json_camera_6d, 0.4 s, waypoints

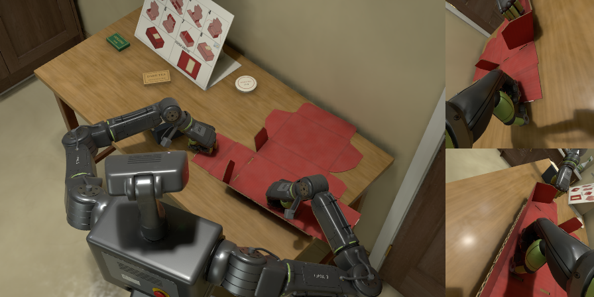R 172 190 1734, 5 61 79, -81 -43 39, 4, tips 16 19 106, 19 32 83, 6 43 74, -10 40 66, -22 39 60. L -60 12 1874, 5 49 87, -96 -22 18, 5, tips 16 -18 106, 19 -31 83, 6 -44 74, -10 -40 66, -21 -39 60. Base. Camera 1497, -1 -60 -80
{"right": {"position": [0.172, 0.190, 1.734], "rotation": [-0.578, 0.665, -0.472, -0.814, -0.433, 0.386], "gripper": 0.004, "thumb": [0.016, 0.019, 0.106], "index": [0.019, 0.032, 0.083], "middle": [0.006, 0.043, 0.074], "ring": [-0.010, 0.040, 0.066], "little": [-0.022, 0.039, 0.060]}, "left": {"position": [-0.060, 0.012, 1.874], "rotation": [-0.284, 0.843, -0.457, -0.958, -0.224, 0.181], "gripper": 0.005, "thumb": [0.016, -0.018, 0.106], "index": [0.019, -0.031, 0.083], "middle": [0.006, -0.044, 0.074], "ring": [-0.010, -0.040, 0.066], "little": [-0.021, -0.039, 0.060]}, "base": [0.000, 0.000, 0.000]}

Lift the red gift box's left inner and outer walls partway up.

{"right": {"position": [0.169, 0.200, 1.745], "rotation": [-0.574, 0.658, -0.488, -0.818, -0.437, 0.373], "gripper": 0.006, "thumb": [0.016, 0.017, 0.106], "index": [0.019, 0.032, 0.083], "middle": [0.006, 0.043, 0.074], "ring": [-0.010, 0.040, 0.065], "little": [-0.021, 0.039, 0.060]}, "left": {"position": [-0.050, 0.019, 1.870], "rotation": [-0.284, 0.841, -0.460, -0.957, -0.223, 0.185], "gripper": 0.005, "thumb": [0.016, -0.017, 0.106], "index": [0.019, -0.031, 0.083], "middle": [0.006, -0.044, 0.073], "ring": [-0.010, -0.040, 0.065], "little": [-0.021, -0.039, 0.059]}, "base": [0.000, 0.000, 0.000]}
